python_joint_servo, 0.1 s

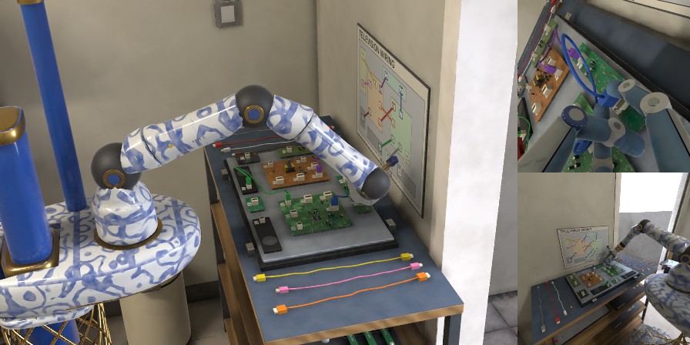R joints 9 63 -5 71 68 71 39, 663 80 85, 17 82 -55, 8 -57 -82, 24, tips 0 29 103, 15 3 149, -15 6 150. Torso joints 590. Base. Camera 119 -1454 1053, 15 86 -49, 98 -21 -6
arm.servo_j([0.164, 1.096, -0.095, 1.243, 1.192, 1.234, 0.677])
arm.gripper.move(0.024)
arm.move_thumb(0.000, 0.029, 0.103)
arm.move_index(0.015, 0.003, 0.149)
arm.move_middle(-0.015, 0.006, 0.150)
torso.move(0.590)
base.move(0.000, 0.000, 0.000)

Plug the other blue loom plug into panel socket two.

arm.servo_j([0.164, 1.095, -0.095, 1.243, 1.191, 1.234, 0.677])
arm.gripper.move(0.009)
arm.move_index(0.002, 0.003, 0.145)
arm.move_middle(-0.001, 0.003, 0.144)
